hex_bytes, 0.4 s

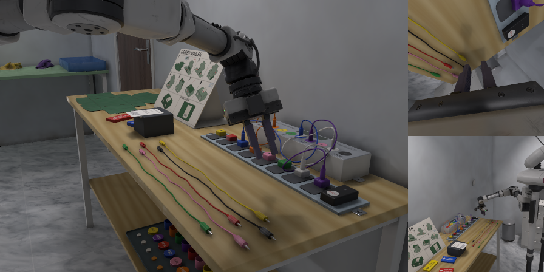R 128 249 695, 29 88 -37, 96 -25 14, 22. Base. Camera 368, 0 30 96, 100 0 0

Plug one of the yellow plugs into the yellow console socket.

80B68F8BF8035E94FCCC3800800800
